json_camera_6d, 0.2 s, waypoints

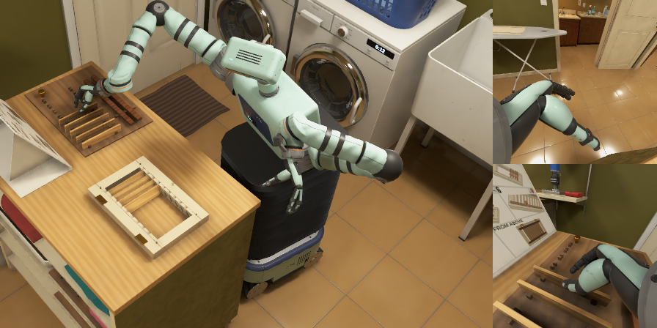R -597 -202 2068, -52 81 26, -69 -58 44, 8, tips 13 25 105, 13 54 105, 6 37 62. L 85 94 1616, -66 73 19, -70 -68 19, 81, tips 13 10 103, 18 -89 104, 3 -89 105. Base. Camera 1505, 10 -67 -74
{"right": {"position": [-0.597, -0.202, 2.068], "rotation": [-0.507, -0.048, -0.861, -0.688, -0.579, 0.437], "gripper": 0.008, "thumb": [0.013, 0.025, 0.105], "index": [0.013, 0.054, 0.105], "middle": [0.006, 0.037, 0.062]}, "left": {"position": [0.085, 0.094, 1.616], "rotation": [-0.267, 0.011, -0.964, -0.704, -0.684, 0.188], "gripper": 0.081, "thumb": [0.013, 0.010, 0.103], "index": [0.018, -0.089, 0.104], "middle": [0.003, -0.089, 0.105]}, "base": [0.000, 0.000, 0.000]}

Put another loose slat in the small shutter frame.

{"right": {"position": [-0.598, -0.201, 2.067], "rotation": [-0.507, -0.048, -0.860, -0.688, -0.578, 0.438], "gripper": 0.009, "thumb": [0.013, 0.024, 0.105], "index": [0.013, 0.054, 0.105], "middle": [0.006, 0.037, 0.062]}, "left": {"position": [0.085, 0.094, 1.616], "rotation": [-0.267, 0.012, -0.964, -0.704, -0.685, 0.186], "gripper": 0.081, "thumb": [0.013, 0.010, 0.103], "index": [0.018, -0.089, 0.104], "middle": [0.003, -0.089, 0.105]}, "base": [0.000, 0.000, 0.000]}
